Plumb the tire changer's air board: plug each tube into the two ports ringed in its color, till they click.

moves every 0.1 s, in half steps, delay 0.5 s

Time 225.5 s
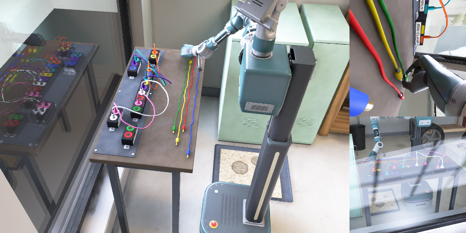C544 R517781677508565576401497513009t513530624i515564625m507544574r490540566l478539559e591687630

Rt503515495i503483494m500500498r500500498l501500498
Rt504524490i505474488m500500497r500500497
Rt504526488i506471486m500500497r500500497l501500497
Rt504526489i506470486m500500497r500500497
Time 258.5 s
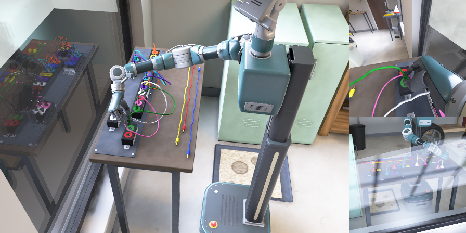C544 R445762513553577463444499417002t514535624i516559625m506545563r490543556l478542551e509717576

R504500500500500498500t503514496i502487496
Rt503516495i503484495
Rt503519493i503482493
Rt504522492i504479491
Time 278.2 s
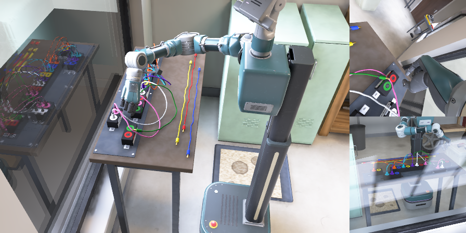C544 R452743508474597496510499400003t515533623i516560624m506543573r490540565l479539559e514709592

R515528505486486523500
R515528505486486523500
R514532503486486523500
R510536503486486521500
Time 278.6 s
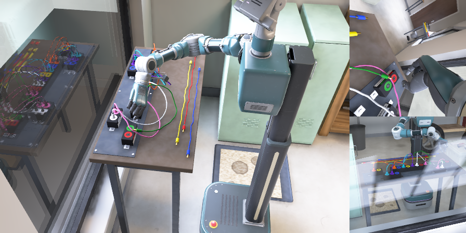C544 R455749509458590487519494402009t515530624i515564625m507543575r490540566l479539560e522715598

R508540501484486522500
R504540502488490517500
R504538500495494509500
R502528498
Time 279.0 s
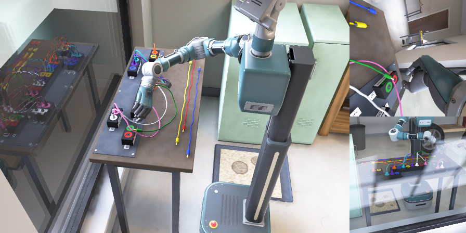C544 R457754509445579474530489405009t515529624i515564625m507543575r490540566l479539560e530722602

hold
hold
hold
R502518498
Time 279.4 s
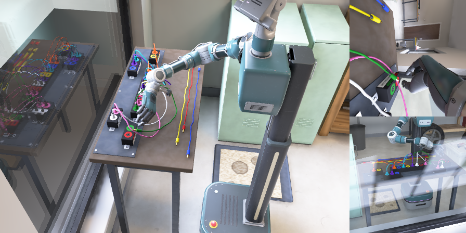C544 R459761510437568461540485410009t515529624i515564625m507543575r490540566l479539560e538730602

R502538498500498500500
R502544496e505516489
R502532498
R502518498
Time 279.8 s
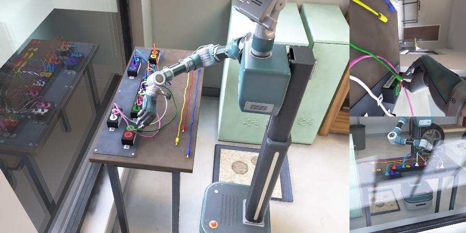C544 R459765510437567460541485410009t515529624i515564625m507543575r490540566l479539560e539732601

hold
hold
hold
hold
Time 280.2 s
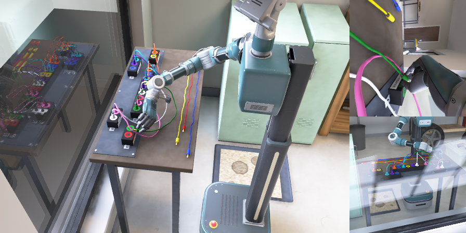C544 R459771510438567459542484410009t515530624i515564625m507543575r490540566l479539560e540734600

Rt500504500i500496500
R502498498
Rt500504500i501496500
Rt500504500i501496500
Ri501495500
Rt500507498i501492498m500500499r500500499l500500499
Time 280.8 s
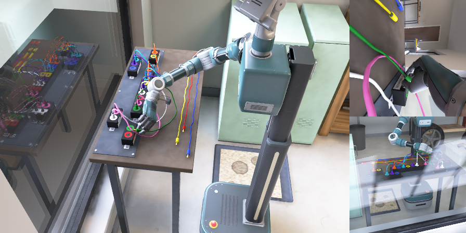C544 R459773510438567459542484410009t515530624i515564625m507543575r490540566l479539560e540735599

Rt501517494i502483493m500500497r500500497l500500497
Rt502524491i504476490l501500497
Rm500500497r500500497
R502496498m500500497r500500497l501501498
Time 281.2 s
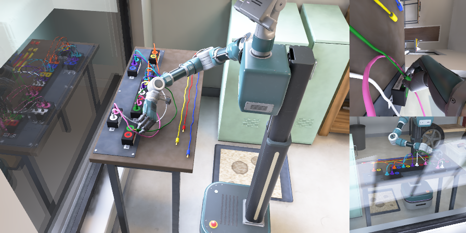C544 R459773510438567459542484410003t515534624i516560626m507543575r490540566l479539560e540735599

R502490498m500500497r500500497l500500498
R504474496t503523491m500500497r500500497l500500498
R507460491502496498500m500500497r500500497l500500498
R514460483507490491500
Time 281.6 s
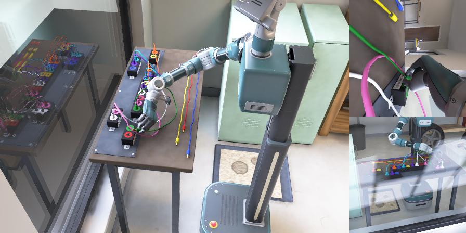C544 R459773510438567459542484410000t515535624i516557625m507543572r490540564l479539557e540735599

R522472474515484487500m500500497r500501498l500501498
R525486467519480484500
R525492467519478484500m500500497r500501498l500501498
R523496470519478484500
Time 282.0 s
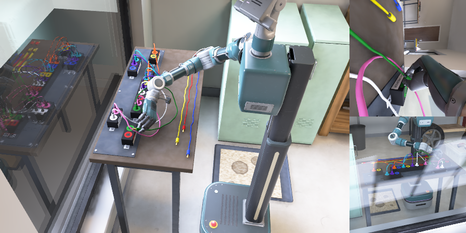C544 R459771510438567459542484410000t514535624i516557626m507544569r490540560l479540555e540734600

R521498472521480484500
R523502472521480484500m500501499r499502499l500501500
R523502470521478486500e453474466
R523504470521478486500
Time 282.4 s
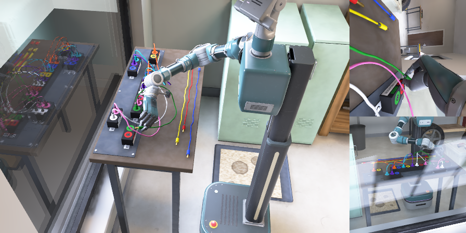C544 R463765505447575460549488414000t514536624i516557626m507544565r490541558l479541552e533729599

R523506470523478486500
R525516469523478488500
R523524470521478490500
R516542478513486493500
